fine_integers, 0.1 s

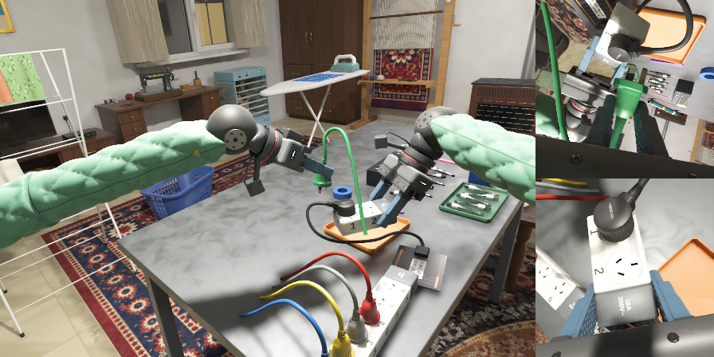R 625 -680 118, 2 58 -82, 100 -2 1, 55. L 652 -571 226, 11 -83 -55, 96 24 -16, 23. Camera 46 -364 498, 90 -14 -40, -19 -98 -9
62476,-68047,11807,-18900,-18584,-6091,5461,65200,-57127,22610,13482,18747,-8999,2284

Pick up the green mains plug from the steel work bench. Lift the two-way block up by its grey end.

62527,-67618,11877,-18618,-18791,-6006,4476,64016,-60175,22428,13220,17086,-9828,1399
